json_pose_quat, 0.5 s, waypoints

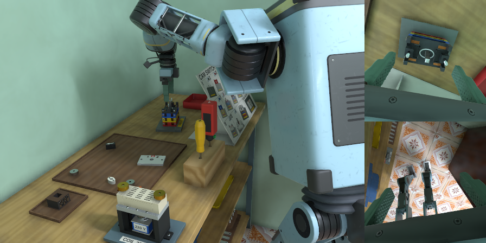R 330 -157 301, 0 0 -100, 0 -100 0, 110. L 557 382 145, 1 2 -100, 94 -33 0, 95. Base. Camera -723 545 572, 91 -15 -39, -18 -98 -4
{"right": {"position": [0.330, -0.157, 0.301], "rotation": [0.000, -1.000, 0.000, -0.002], "gripper": 0.110}, "left": {"position": [0.557, 0.382, 0.145], "rotation": [0.004, -0.816, -0.579, -0.009], "gripper": 0.095}, "base": [0.000, 0.000, 0.000]}

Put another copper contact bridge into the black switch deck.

{"left": {"position": [0.459, 0.450, 0.144], "rotation": [0.006, -0.922, -0.388, -0.007], "gripper": 0.078}}
